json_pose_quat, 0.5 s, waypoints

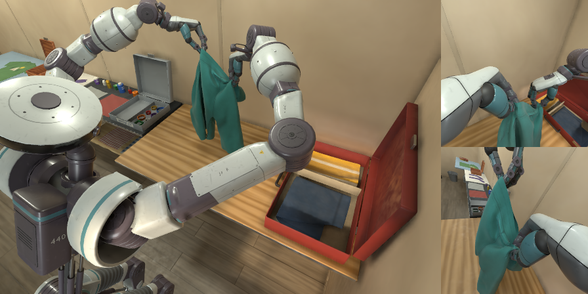R 789 -143 490, -14 12 -98, 67 74 0, 0, tips 21 51 151, 25 71 154, 5 65 152. L 774 7 615, -8 -58 -81, -96 26 -9, 0, tips 11 -58 149, 28 -63 153, 4 -73 155. Base. Camera -77 -621 1006, 62 41 -67, 51 -86 -4
{"right": {"position": [0.789, -0.143, 0.490], "rotation": [0.086, -0.356, -0.930, -0.032], "gripper": 0.000, "thumb": [0.021, 0.051, 0.151], "index": [0.025, 0.071, 0.154], "middle": [0.005, 0.065, 0.152]}, "left": {"position": [0.774, 0.007, 0.615], "rotation": [0.214, 0.569, -0.763, 0.218], "gripper": 0.000, "thumb": [0.011, -0.058, 0.149], "index": [0.028, -0.063, 0.153], "middle": [0.004, -0.073, 0.155]}, "base": [0.000, 0.000, 0.000]}

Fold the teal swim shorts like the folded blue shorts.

{"right": {"position": [0.789, -0.143, 0.491], "thumb": [0.026, 0.081, 0.137], "index": [0.029, 0.047, 0.144], "middle": [0.006, 0.057, 0.148]}, "left": {"position": [0.773, 0.007, 0.616], "thumb": [0.025, -0.084, 0.137], "index": [0.029, -0.045, 0.144], "middle": [0.006, -0.058, 0.148]}}
